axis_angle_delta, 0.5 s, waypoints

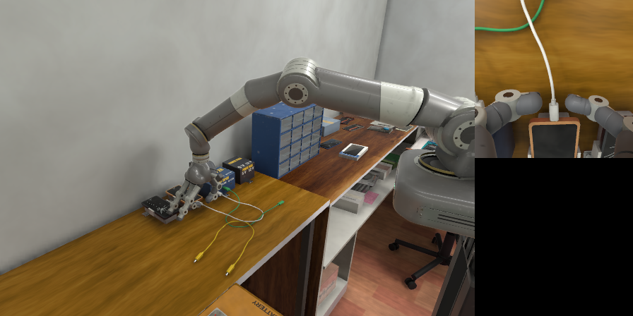R 767 71 40, -2 5 -100, 29 96 4, 26, tips 0 -26 157, 30 125 156, 0 24 160, -30 124 158. Base. Camera 199 854 661, 43 -80 -41, -88 -47 -1

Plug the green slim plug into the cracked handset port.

position: -3.5 -1.9 2.5; rotation: 0.01 -0.03 -1.00 10.0; gripper: 2.6; thumb: 0.0 0.0 0.0; index: 0.0 0.0 0.0; middle: 0.0 0.0 0.0; ring: 0.0 0.1 -0.1
base: 0.0 0.0 0.0
